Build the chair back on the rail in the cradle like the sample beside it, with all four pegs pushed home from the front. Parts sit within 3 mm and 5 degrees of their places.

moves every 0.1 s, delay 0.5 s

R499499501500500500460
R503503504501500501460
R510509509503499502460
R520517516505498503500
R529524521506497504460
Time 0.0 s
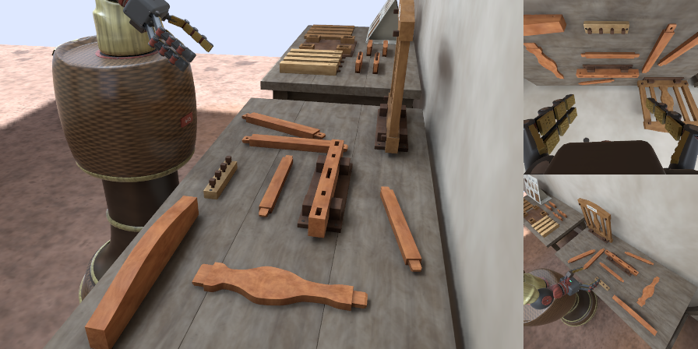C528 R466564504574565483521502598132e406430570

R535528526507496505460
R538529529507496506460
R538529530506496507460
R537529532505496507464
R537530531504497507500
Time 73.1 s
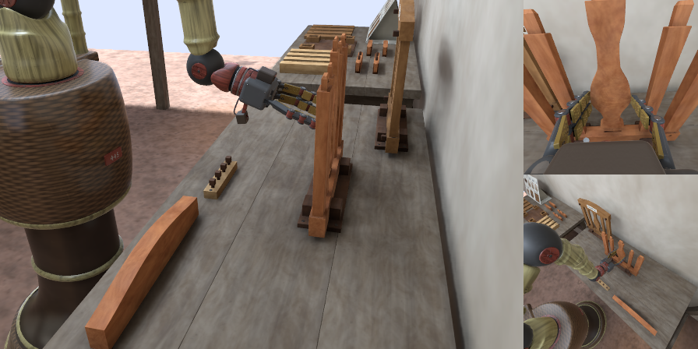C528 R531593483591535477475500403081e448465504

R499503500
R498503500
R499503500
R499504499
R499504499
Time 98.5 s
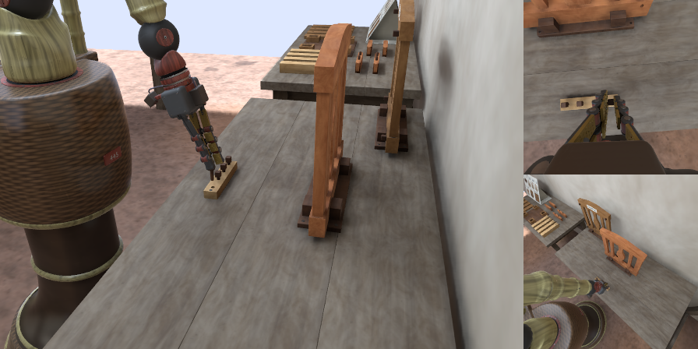C528 R469616484531594491469501405012e407455506

R502481489507528499500
R502481491508527498500
R503482492509527497500
R504483493510526497500
R506483495511525496500
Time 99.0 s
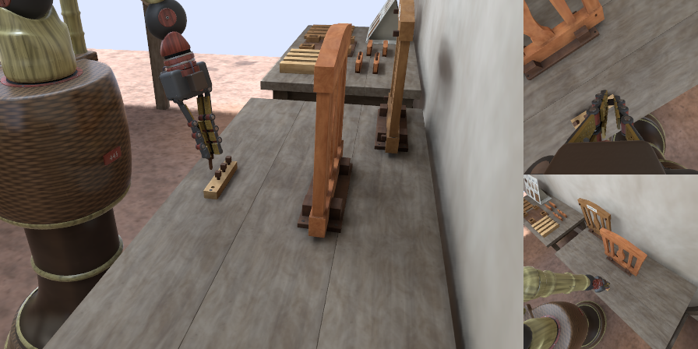C528 R469606479524596483423508436012e405448508

R506484497512525496500
R508484499512524495500
R510484500513522494500
R510484500514521493500
R511483499515521492500
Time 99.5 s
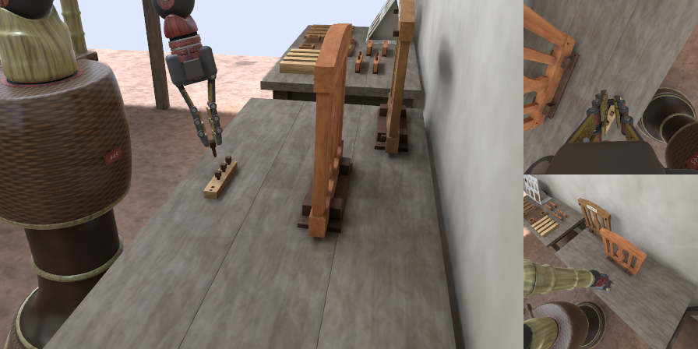C528 R471598475520597487404517479012e406442505

R513482497516521490500
R514481495516521489500
R515480492516520488500
R515479489516520487500
R515478486515520486500
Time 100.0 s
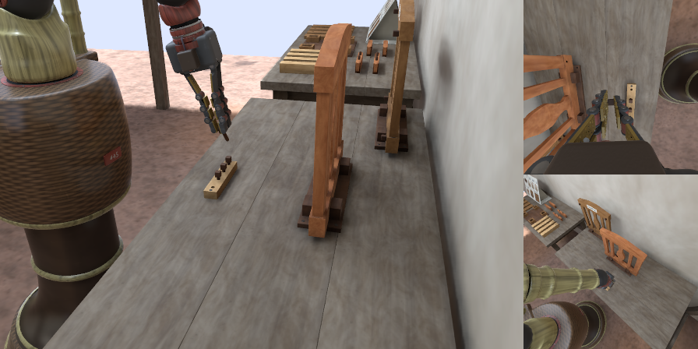C528 R476590474526597500407525526012e402439503

R515478484514520486500
R516478481514521486500
R516478479514521485500
R515479478512521484500
R515479478511521484500
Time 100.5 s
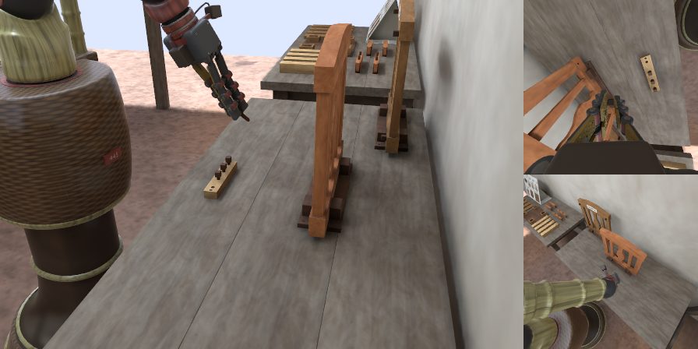C528 R484580471547587514430527566012e395442502

R515481479510521485500
R515483480509520485500
R514486482508520485500
R513488485506519486500
R510491489504516489500
